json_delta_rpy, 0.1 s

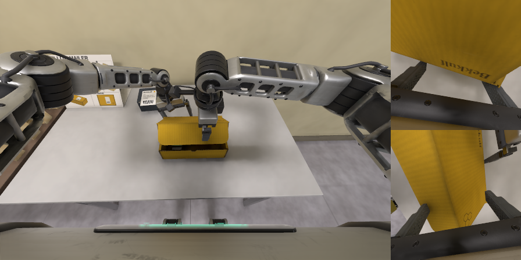R 399 -31 189, 21 0 -98, 98 2 21, 110. L 532 79 63, -3 -24 -97, -3 97 -24, 110. Base. Head 0 54. Camera 113 0 540, 58 0 -81, 0 -100 0

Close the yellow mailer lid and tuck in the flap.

{"right": {"position": {"x": 0.7, "y": -0.4, "z": -12.2}}}
